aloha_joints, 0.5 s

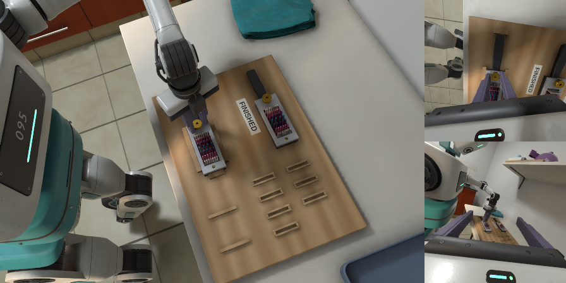R joints -12 45 55 117 -38 94 -60, 290 -302 332, 26 96 -7, 93 -24 27, 128. L joints 88 38 -93 113 -94 87 -163, 404 133 62, 0 0 -100, 85 53 0, 27. Torso joints 326. Camera 486 -292 849, -6 43 -90, 99 -7 -10
[1.528, 0.666, -1.620, 1.971, -1.633, 1.514, -2.851, 0.21, -0.210, 0.781, 0.968, 2.040, -0.668, 1.639, -1.048, 1.00, 0.326]

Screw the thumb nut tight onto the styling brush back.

[1.534, 0.667, -1.595, 1.973, -1.617, 1.539, -2.434, 0.21, -0.210, 0.781, 0.967, 2.040, -0.668, 1.639, -1.048, 1.00, 0.326]
